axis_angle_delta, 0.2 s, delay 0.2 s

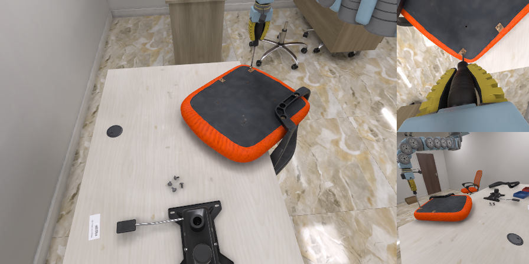R 796 -70 252, 0 0 -100, 30 95 0, 18. Base. Camera -20 592 854, 57 -25 -78, -43 -90 -2

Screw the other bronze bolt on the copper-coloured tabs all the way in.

position: -0.2 0.1 -0.2; rotation: 0.00 0.00 -1.00 51.4; gripper: 0.4
base: 0.0 0.0 0.0
